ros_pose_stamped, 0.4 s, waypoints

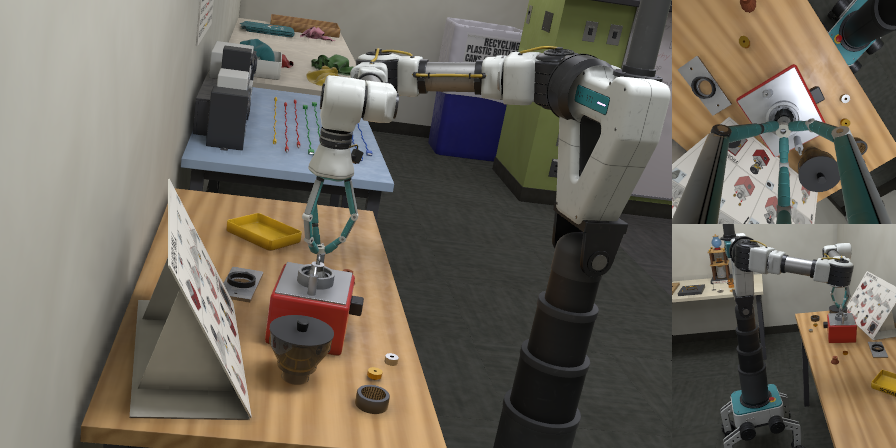R 521 -74 186, 0 0 -100, -20 98 0, 16, tips 0 -15 199, 12 7 199, -13 7 199. Base. Camera 923 1397 772, -26 -91 -33, -96 23 14
pose: {position: {x: 0.5206, y: -0.0742, z: 0.1858}, orientation: {x: 0.099, y: -0.995, z: 0.002, w: 0.002}}
gripper: {position: 0.0162}
thumb: {thumb_x: 0.0000, thumb_y: -0.0152, thumb_z: 0.1989}
index: {index_x: 0.0115, index_y: 0.0073, index_z: 0.1991}
middle: {middle_x: -0.0127, middle_y: 0.0072, middle_z: 0.1990}
base: {forward: 0.0000, left: 0.0000, turn_left: 0.000}

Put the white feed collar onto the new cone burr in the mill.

pose: {position: {x: 0.5193, y: -0.0747, z: 0.1742}, orientation: {x: 0.099, y: -0.995, z: 0.002, w: 0.002}}
gripper: {position: 0.0017}
thumb: {thumb_x: 0.0000, thumb_y: -0.0012, thumb_z: 0.1944}
index: {index_x: -0.0045, index_y: -0.0044, index_z: 0.1921}
middle: {middle_x: 0.0035, middle_y: -0.0043, middle_z: 0.1921}
base: {forward: 0.0000, left: -0.0001, turn_left: 0.000}
